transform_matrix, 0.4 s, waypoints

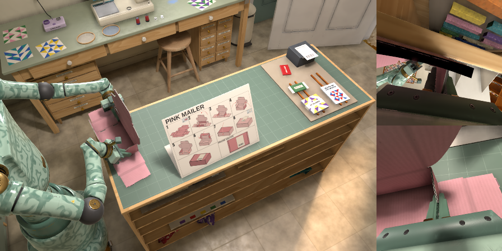R 490 -69 25, 62 6 -78, 10 -100 1, 3. L 528 138 41, 5 -97 -23, 100 7 -6, 16. Base. Camera 466 -852 1220, 24 54 -81, 89 -45 -4
right matrix: 0.780 0.096 0.619 0.490 0.079 -0.995 0.056 -0.069 0.621 0.005 -0.784 0.025; gripper: 0.003
left matrix: -0.078 0.996 0.051 0.528 0.230 0.067 -0.971 0.138 -0.970 -0.064 -0.234 0.041; gripper: 0.016
base: 0.000 0.000 0.000

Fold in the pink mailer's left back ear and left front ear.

right matrix: 0.773 0.101 0.626 0.491 0.084 -0.995 0.057 -0.070 0.629 0.008 -0.777 0.022; gripper: 0.000
left matrix: -0.063 0.997 0.036 0.527 0.267 0.052 -0.962 0.158 -0.962 -0.051 -0.270 0.037; gripper: 0.034
